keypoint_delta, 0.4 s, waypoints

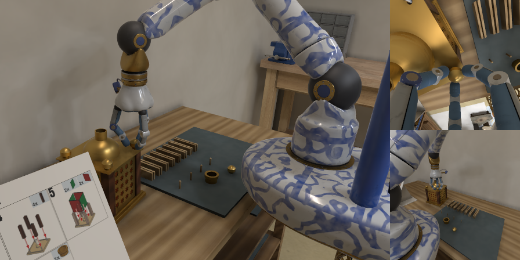R -127 372 789, 0 100 1, 99 0 14, 24, tips 0 -19 147, 19 10 147, -16 9 147. Base. Camera 542, 2 39 92, 100 -6 0

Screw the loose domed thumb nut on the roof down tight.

R499500501526500522478500475t500507497i491496496m509495496 B500500500
